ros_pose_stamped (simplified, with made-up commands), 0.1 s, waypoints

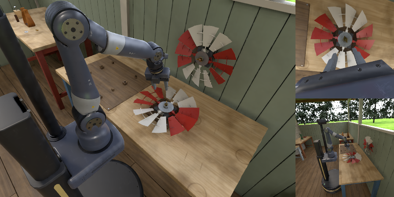R 426 -75 223, 29 -6 -95, 45 -87 19, 51. Base. Camera -129 -493 779, 55 49 -68, 70 -71 4
pose: {position: {x: 0.4260, y: -0.0749, z: 0.2234}, orientation: {x: 0.958, y: 0.245, z: 0.136, w: 0.067}}
gripper: {position: 0.0505}
base: {forward: 0.0000, left: 0.0000, turn_left: 0.000}

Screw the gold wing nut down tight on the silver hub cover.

pose: {position: {x: 0.4227, y: -0.0742, z: 0.2275}, orientation: {x: 0.957, y: 0.247, z: 0.138, w: 0.064}}
base: {forward: -0.0003, left: 0.0003, turn_left: 0.000}
